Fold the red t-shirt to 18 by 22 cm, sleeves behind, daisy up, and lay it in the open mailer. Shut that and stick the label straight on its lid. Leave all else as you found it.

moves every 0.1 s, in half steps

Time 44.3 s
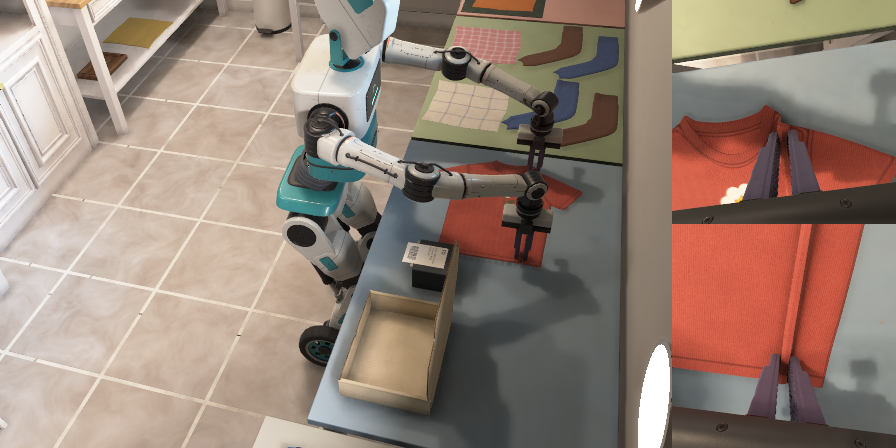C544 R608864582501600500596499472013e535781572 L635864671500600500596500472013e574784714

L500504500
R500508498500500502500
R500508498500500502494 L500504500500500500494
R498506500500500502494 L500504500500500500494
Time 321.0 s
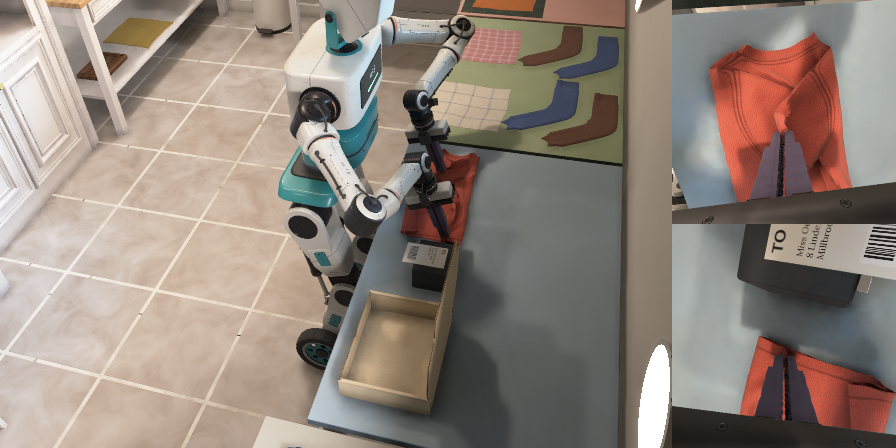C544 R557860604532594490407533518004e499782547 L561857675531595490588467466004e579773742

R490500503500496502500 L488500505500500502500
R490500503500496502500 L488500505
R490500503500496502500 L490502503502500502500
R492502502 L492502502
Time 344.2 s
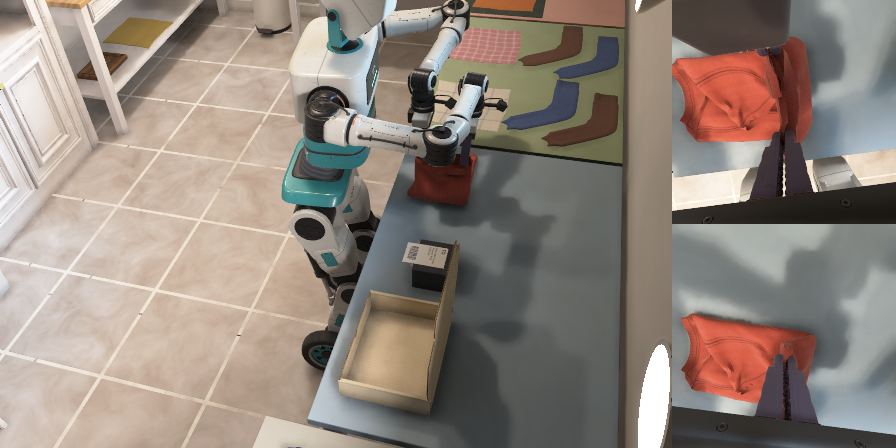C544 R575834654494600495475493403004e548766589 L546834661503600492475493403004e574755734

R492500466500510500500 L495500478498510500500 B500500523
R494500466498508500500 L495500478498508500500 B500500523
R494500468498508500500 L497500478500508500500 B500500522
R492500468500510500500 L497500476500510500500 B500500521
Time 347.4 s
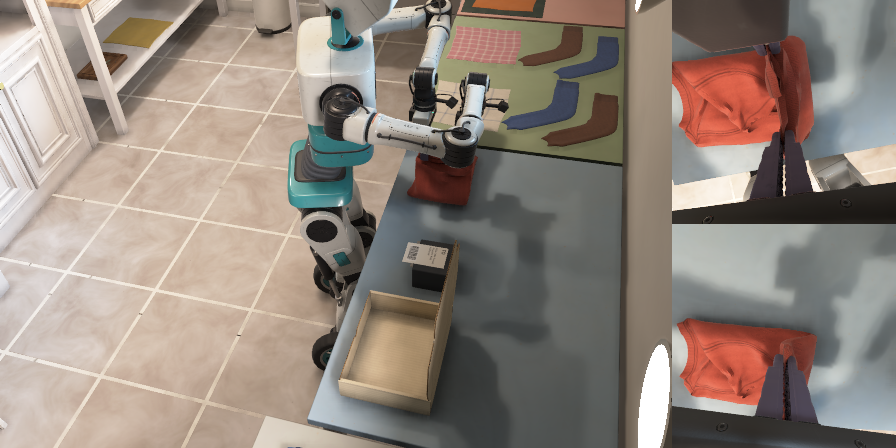C544 R576835655493599492471490405004e559767588 L547835664501599488471489405004e562757743

R507508524494500500500 L507508524494500500500
R508508526494500500500 L508510526494500502500
R508510528494500502500 L510510527494500502500
R510514529494500502500 L510512527494500502500
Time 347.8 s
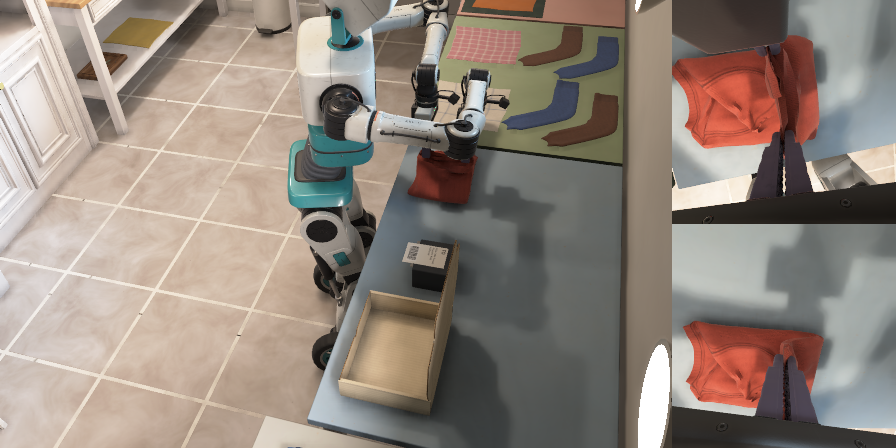C544 R578837661491599487471485405004e562767596 L548837669500599484471485405004e560759752

R510516531492500502500 L508514532494502502500
R510516531492500500500 L508516532492500502500
R510516531492500500500 L510518531492500502500
R510518529492500502500 L510520529492500502500
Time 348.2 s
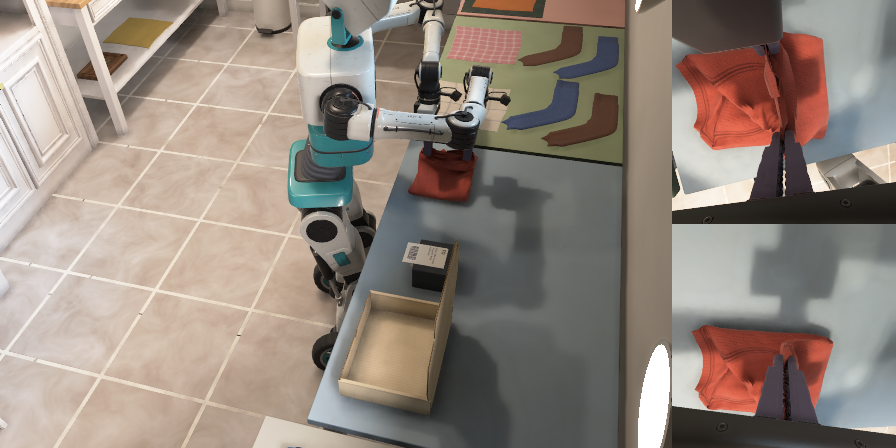C544 R580840667490598482472480406004e563769608 L550840675498598479471480406004e557763763

R510520529492500502500 L510520529492500502500
R508522530494498500500 L510520527492500502500
R508522528494498500500 L508522528494500502500
R508524526494500500500 L508524526494500502500
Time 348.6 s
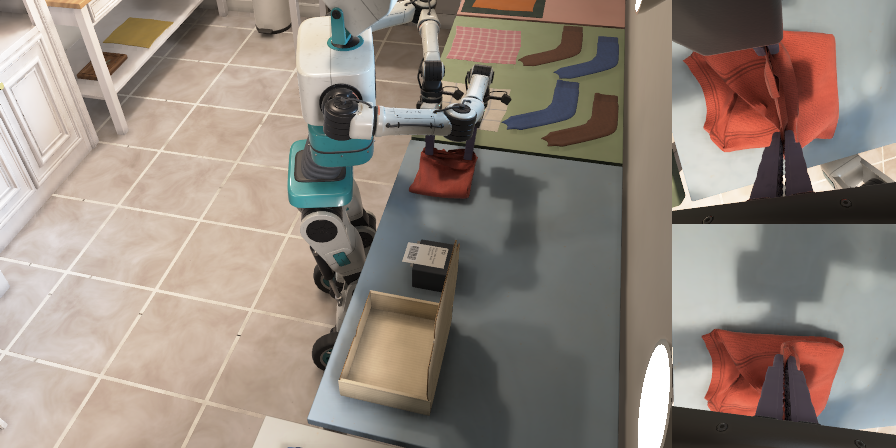C544 R582846674488596476473474408004e563771619 L552846682496596474472474408004e552766773

R507524524494500500500 L507524522494500502500
R507522522496500500500 L507522520494500500500
R507520518496500500500 L505522518496500500500
R505520516496500500500 L505520516496500502500
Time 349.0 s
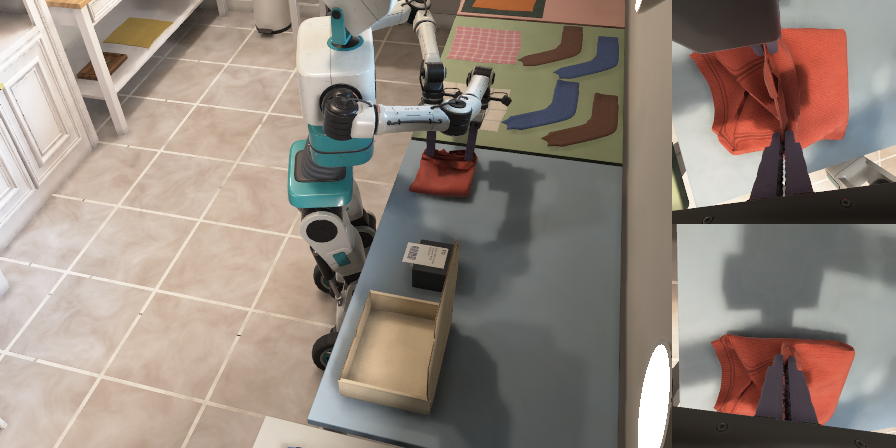C544 R583851678487595473473470409004e562773628 L553851687495595470472470409004e548769779

R505520514496500500500 L505518514496500502500
R505516512496500502500 L503516512496500500500
R503514510 L503514510496500500500
R502512508498500500500 L502512508
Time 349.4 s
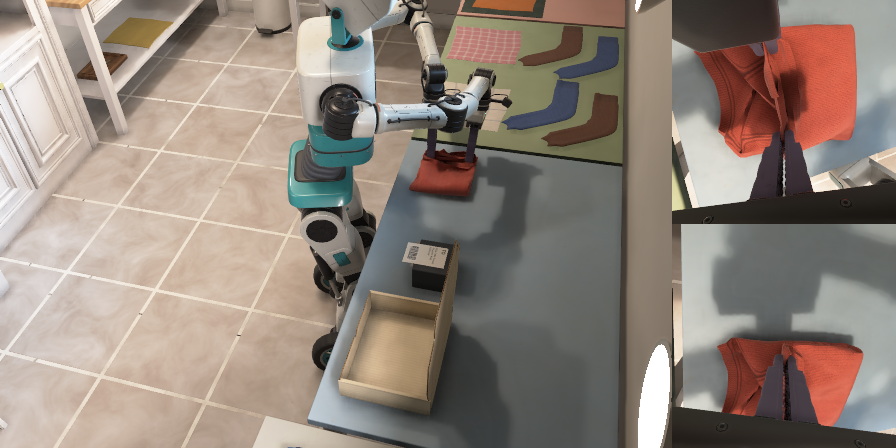C544 R584854681486594470473468409004e560775635 L554854689495594467472467410004e545771782

R502512508 L502512506498500500500
R502510506498500500500 L502510506498500500500
R502508504 L500508506
R500506504498500500500 L500506504498500502500
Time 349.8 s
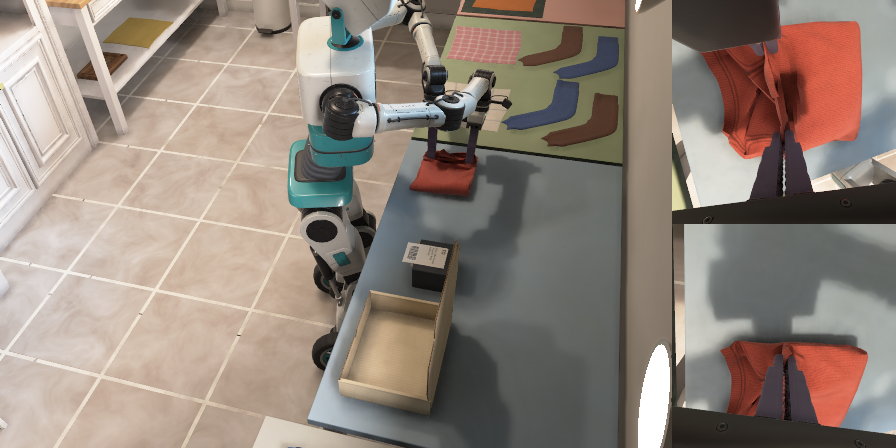C544 R584856682486594469473467410004e558776638 L555856690494594467472466410004e544772784

L500502500
R500500500
hold
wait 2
R500500502 L502500502
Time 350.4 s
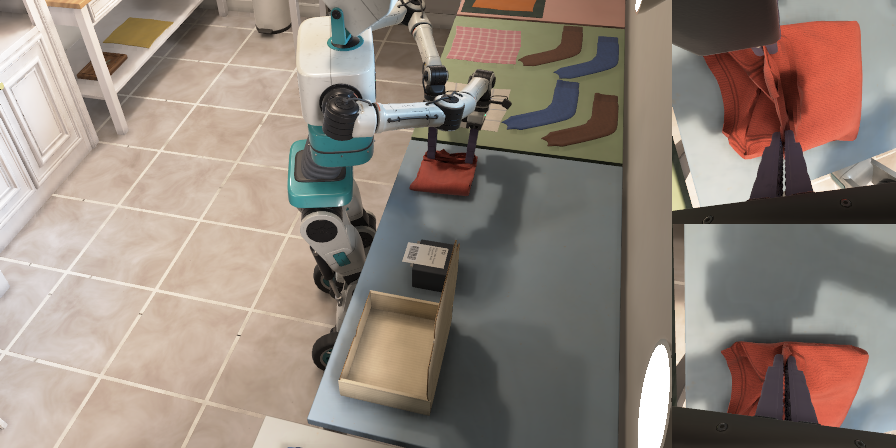C544 R584856682486594469473466410004e558776639 L555856690494594466472466410004e543772784

R502502504 L502502504
R502504506 L502504506
R500504506 L500504506
R502502506 L502504506
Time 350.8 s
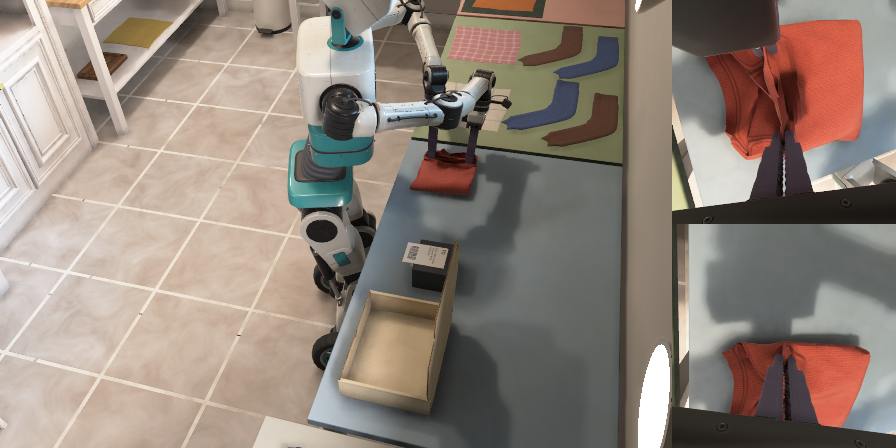C544 R585857683486594469473466410004e557777641 L555857691494594466472466410004e543772784

R502502504 L502502506
R500502504 L500502504500500500509
L500502502
R500500502502500500510 L500500502502500500510
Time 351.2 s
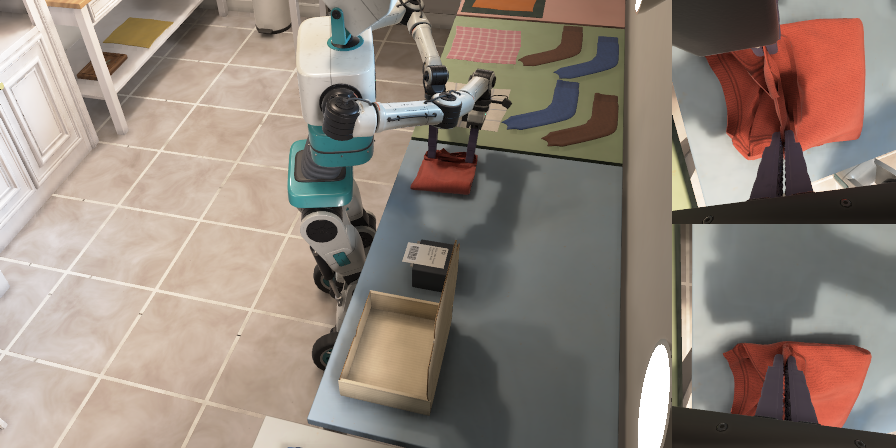C544 R585857684486594469473466410004e557777642 L555857692494594466472466410006e542773785

R502500504504500498507 L502500504504500498506
R502500504504500498516 L502500504504500498506
R502500506506500498500 L502498506506500498500
R502498508508500498513 L502498508508500498513
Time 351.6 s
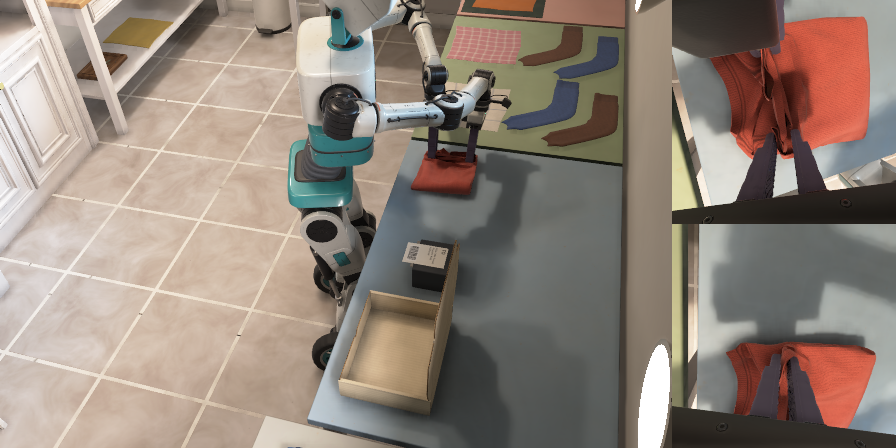C544 R585857685488596473472471408013e558777640 L556857693496595470471470409027e543772784

R502498508508500498500 L502500508508500498500
R502500508506500500507 L500500508508500498500
R502500506506500500500 L500500506506500500503
L500500504504500500500
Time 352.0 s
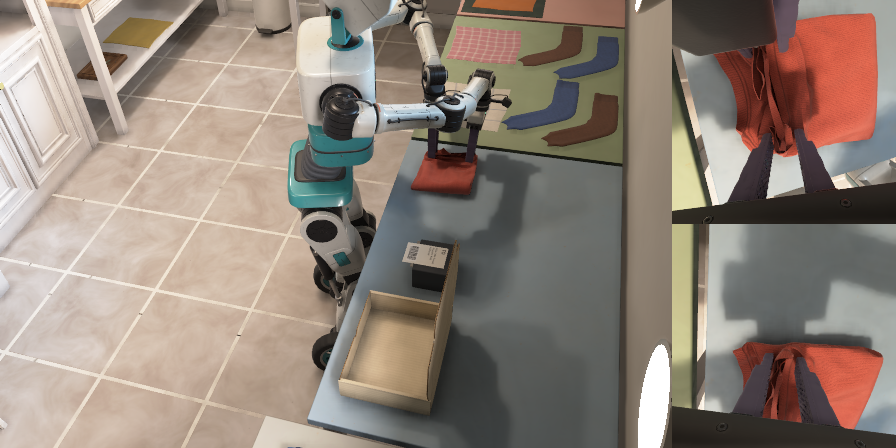C544 R586857687488597477472475407030e559777637 L556857695497597475471475408030e545771783

R502500502502500498500
R500500504502500498500 L500500504502500500500
R500500504504500500500 L502500506502500500500
R502500506 L502500504502500498500
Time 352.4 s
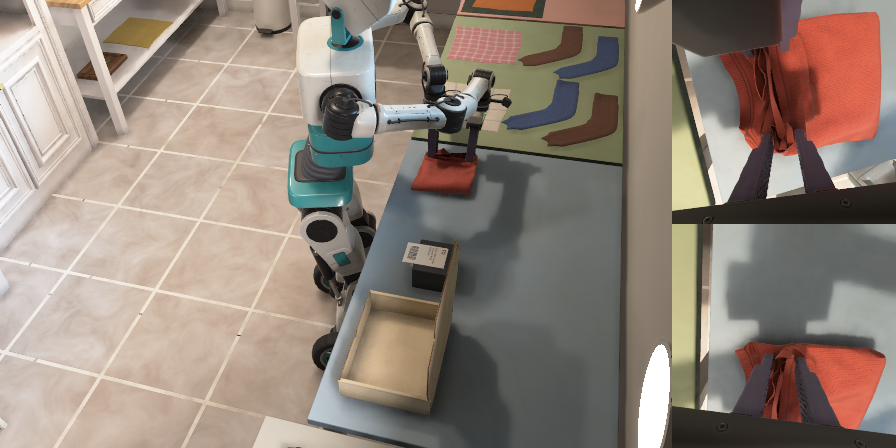C544 R586857687489597480472477407030e559776636 L556857696497597477471477407030e545771782

R502502506502500500500 L502500506504500498500
R500502508504500498500 L502500506
R502500508504500498500 L502502508504500500500
R504500508504500500500 L503502510506500500500
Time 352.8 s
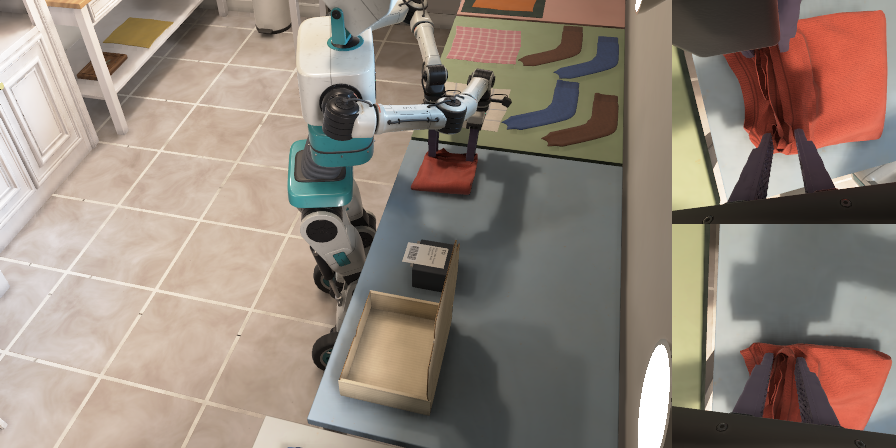C544 R587857689490598482472480406030e559777636 L557857697498598479471480406030e545770782

R503500510506500500500 L503502510506500498500
R503502512506500498500 L505500510506500498500e506488496
R505502512506500498500 L505500512506500498500
R505502516508500498500 L505500514506500498500
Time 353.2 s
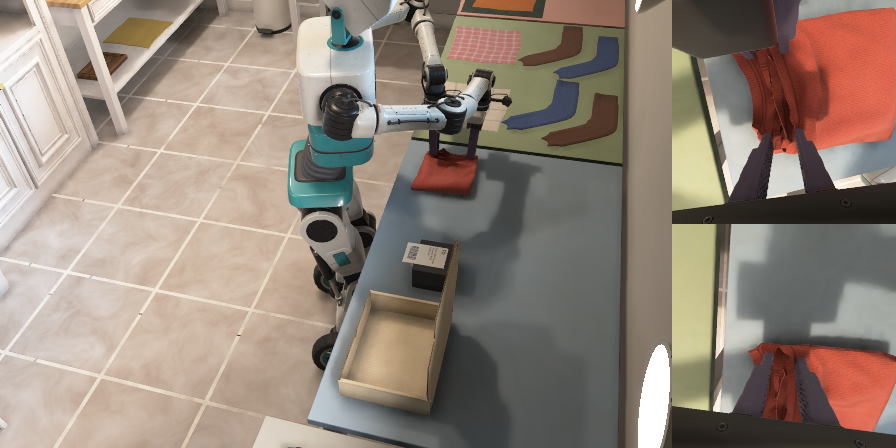C544 R587857691491599486472484405030e559777636 L558857699500599483471484406030e546768781

R505502518508500498500 L503502518506500498500
R505502520506500498500 L505502522508500498500
R507500522506500498500 L507502524508500498500
R508502526508500498500 L509502523506498498500
